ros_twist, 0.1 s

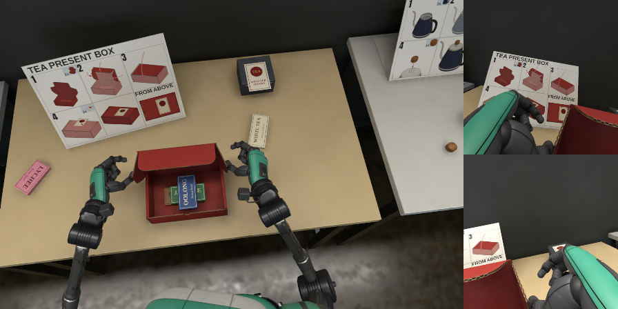R 578 -103 980, 54 62 -58, 84 -44 31, 18, tips 15 24 124, 16 70 124, 6 43 72, -10 40 64, -21 39 57. L 576 191 978, 54 -61 -57, -84 -46 -30, 17, tips 15 -25 123, 16 -70 124, 6 -43 72, -10 -40 64, -21 -39 57. Base. Camera 190 -62 1898, 39 -4 -92, -12 -99 0

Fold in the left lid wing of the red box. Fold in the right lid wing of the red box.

right_twist: {linear: {x: 0.017, y: 0.038, z: 0.002}, angular: {x: -0.26, y: -0.07, z: 0.65}}
right_gripper: {position: 0.031}
right_thumb: {thumb_x: 0.000, thumb_y: 0.000, thumb_z: 0.000}
right_index: {index_x: -0.004, index_y: -0.018, index_z: 0.007}
right_middle: {middle_x: 0.000, middle_y: 0.000, middle_z: 0.000}
right_ring: {ring_x: 0.000, ring_y: 0.000, ring_z: 0.000}
right_little: {little_x: 0.000, little_y: 0.000, little_z: 0.000}
left_twist: {linear: {x: 0.009, y: -0.037, z: 0.007}, angular: {x: 0.24, y: -0.05, z: -0.66}}
left_gripper: {position: 0.032}
left_thumb: {thumb_x: 0.000, thumb_y: 0.000, thumb_z: 0.000}
left_index: {index_x: 0.003, index_y: 0.019, index_z: 0.001}
left_middle: {middle_x: 0.000, middle_y: 0.000, middle_z: 0.000}
left_ring: {ring_x: 0.000, ring_y: 0.000, ring_z: 0.000}
left_little: {little_x: 0.000, little_y: 0.000, little_z: 0.000}
cmd_vel: {linear: {x: 0.000, y: 0.000}, angular: {z: 0.00}}
